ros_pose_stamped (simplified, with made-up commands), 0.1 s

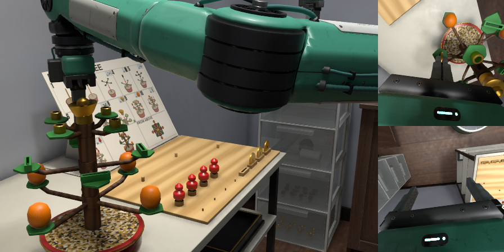R 410 -407 343, 0 0 -100, 0 100 0, 110. L 657 437 230, -1 0 -100, -72 70 1, 2. Base. Camera 184 998 431, 41 -87 -28, -91 -42 -1
right_pose: {position: {x: 0.4101, y: -0.4070, z: 0.3425}, orientation: {x: 0.001, y: -1.000, z: 0.000, w: 0.001}}
right_gripper: {position: 0.1100}
left_pose: {position: {x: 0.6569, y: 0.4366, z: 0.2304}, orientation: {x: 0.389, y: -0.921, z: -0.002, w: 0.002}}
left_gripper: {position: 0.0017}
base: {forward: 0.0000, left: 0.0000, turn_left: 0.000}

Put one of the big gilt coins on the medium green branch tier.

right_pose: {position: {x: 0.4102, y: -0.4069, z: 0.3425}, orientation: {x: 0.001, y: -1.000, z: 0.000, w: 0.001}}
left_pose: {position: {x: 0.6566, y: 0.4368, z: 0.2278}, orientation: {x: 0.390, y: -0.921, z: -0.002, w: 0.002}}
left_gripper: {position: 0.0002}
